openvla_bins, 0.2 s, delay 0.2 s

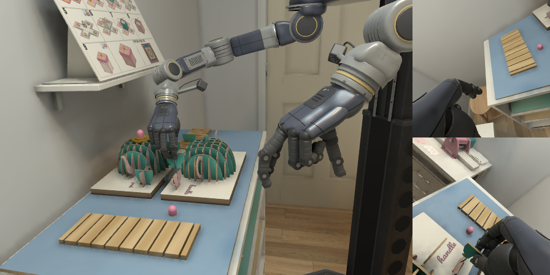R -90 46 845, 10 95 30, -11 31 -95, 0, tips 16 42 124, 21 56 125, 3 53 122, -10 41 66, -22 39 60. L 149 55 477, 6 94 33, 99 -9 7, 96, tips 15 12 123, 24 -105 125, 6 -106 126, -10 -40 66, -21 -39 60. Base. Camera 436, -6 -95 -32

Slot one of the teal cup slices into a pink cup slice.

128 128 128 128 128 128 0 128 128 128 128 128 128 128 128 128 128 128 128 128 128 128 128 128 128 128 128 128 255 128 128 128 128 128 128 128 128 128 128 128 128 128 128 128 128 128 128
